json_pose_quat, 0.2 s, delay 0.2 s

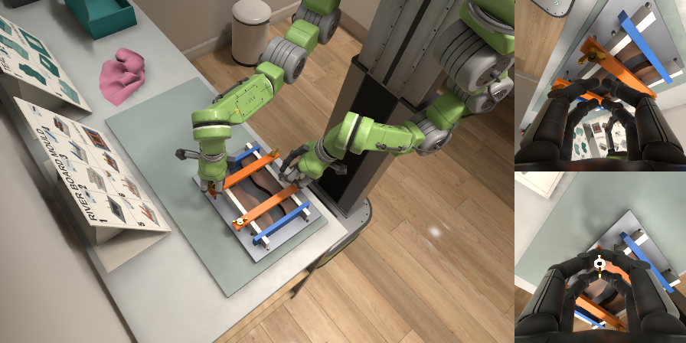R 540 -47 933, 0 0 -100, -70 -71 0, 0, tips 19 -8 146, 18 7 146, -18 6 146, -18 -8 146. L 371 58 958, 28 -34 -90, 78 63 0, 2, tips 18 9 146, 18 -9 146, -18 -9 147, -18 9 147. Base. Camera 794 357 1789, -37 -37 -85, -78 62 7
{"right": {"position": [0.540, -0.047, 0.933], "rotation": [0.000, 0.926, -0.378, 0.000], "gripper": 0.000, "thumb": [0.019, -0.008, 0.146], "index": [0.018, 0.007, 0.146], "middle": [-0.018, 0.006, 0.146], "ring": [-0.018, -0.008, 0.146]}, "left": {"position": [0.371, 0.058, 0.958], "rotation": [0.204, 0.421, 0.878, -0.097], "gripper": 0.002, "thumb": [0.018, 0.009, 0.146], "index": [0.018, -0.009, 0.146], "middle": [-0.018, -0.009, 0.147], "ring": [-0.018, 0.009, 0.147]}, "base": [0.000, 0.000, 0.000]}

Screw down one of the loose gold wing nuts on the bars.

{"right": {"position": [0.540, -0.048, 0.925], "rotation": [0.001, 0.891, -0.455, 0.000], "thumb": [0.019, 0.003, 0.141], "index": [0.018, -0.008, 0.138], "middle": [-0.018, -0.010, 0.137], "ring": [-0.018, 0.009, 0.138]}, "left": {"gripper": 0.003, "middle": [-0.018, -0.010, 0.147], "ring": [-0.018, 0.010, 0.146]}}
